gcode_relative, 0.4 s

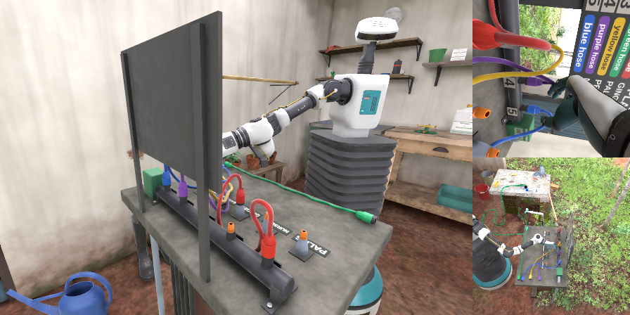R 379 -790 149, -33 -78 -53, 86 -48 17, 47, tips 15 16 124, 23 79 125, 7 77 125, -10 40 66, -21 39 59. Base. Camera 1010 -754 358, -95 13 -29, 13 99 2

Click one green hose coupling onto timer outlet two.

G91 G1 X17.4 Y78.0 Z44.1 A10.4 B-8.1 C-2.5 S46.1
M100 (index) 0.0 -1.7 0.0
M100 (base) 0.1 0.0 0.0
